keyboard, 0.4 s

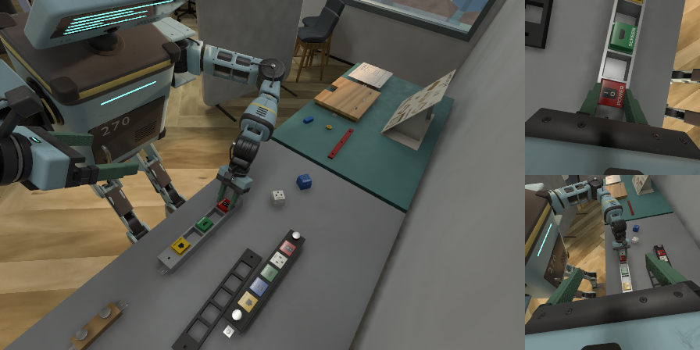R -235 338 333, 46 55 69, 84 -3 -54, 110. L -52 748 539, -28 88 -39, -81 0 59, 39. Base. Camera 805, 8 74 67, 99 -10 0

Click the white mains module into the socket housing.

L> z21
